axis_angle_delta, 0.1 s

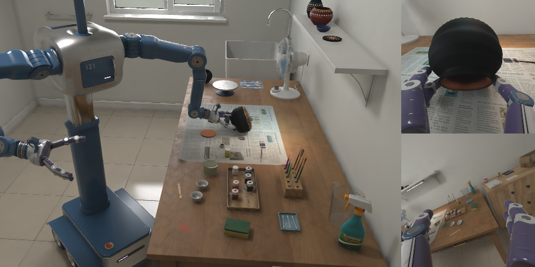R 582 -312 363, 67 72 -14, 63 -67 -39, 126, tips 0 -75 146, 12 74 147, -12 74 147. L 359 686 67, 53 77 -35, 79 -60 -11, 97, tips 0 50 148, 12 -74 147, -12 -53 148. Camera 1598 -668 1028, -65 58 -50, 66 75 1

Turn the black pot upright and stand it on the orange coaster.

right position: 0.0 -0.1 0.0; rotation: -0.21 0.88 -0.43 0.1
left position: 1.0 0.4 1.2; rotation: -0.54 0.30 0.78 10.2; gripper: 8.2; thumb: 0.0 -0.9 -0.1; index: 0.0 0.0 0.0; middle: 0.0 1.7 0.0
